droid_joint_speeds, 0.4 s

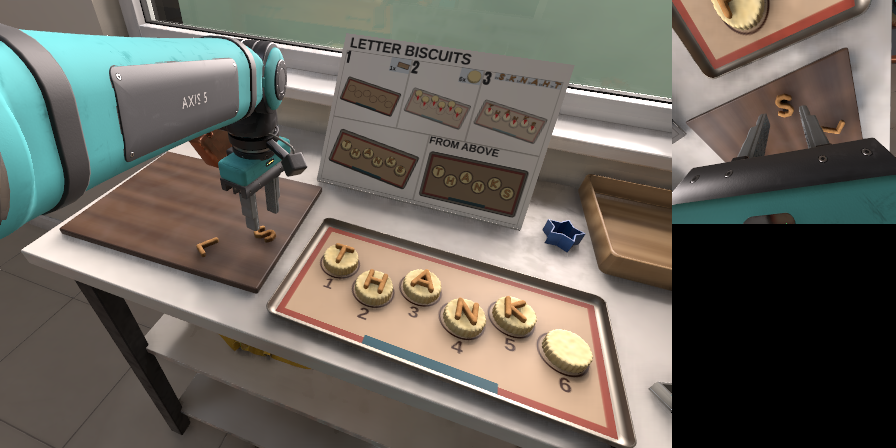R joints -9 -3 107 0 76 -70, 616 84 63, 0 0 -100, -98 19 0, 43. Camera 204 -164 448, 73 21 -65, 32 -95 4

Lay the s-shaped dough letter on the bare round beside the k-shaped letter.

[0.00, 0.03, 0.12, 0.00, -0.14, 0.00, 0.61]
